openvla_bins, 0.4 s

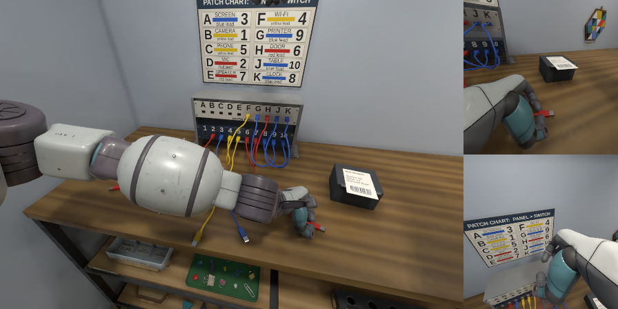R 74 -363 458, -38 48 79, 71 -39 58, 14, tips 24 34 133, 26 83 136, 9 54 93. L 222 198 525, 52 80 29, -36 52 -78, 2, tips 26 -40 133, 27 -71 135, 9 -54 91. Base. Head -5 34. Camera 456, 0 -83 -56

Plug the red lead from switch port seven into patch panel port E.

128 128 128 128 128 128 28 128 128 128 128 128 128 128 128 128 128 122 124 128 128 128 0 128 125 127 129 131 127 128 128 124 128 128 128 128 128
